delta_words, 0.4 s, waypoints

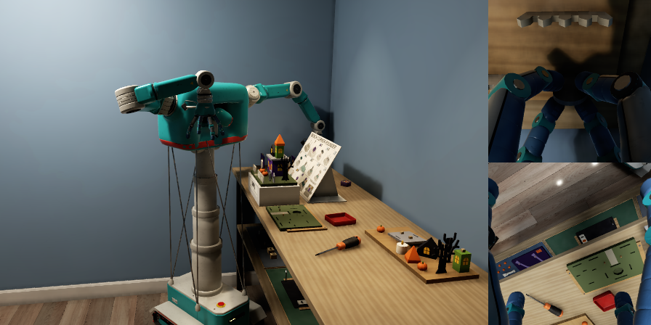R -150 294 1705, 1 100 0, 89 -1 45, 126, tips 0 -73 123, 72 0 123, 0 72 123, -72 0 123. L 444 609 2636, -1 100 1, -81 -1 58, 18, tips 0 16 123, 16 0 123, 0 -16 123, -16 0 123. Base. Camera 658, 0 23 97, 100 0 0

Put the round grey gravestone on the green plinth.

R right 0 L right 0 close 18t500492500i491500500m500509500r509500500 B500500500
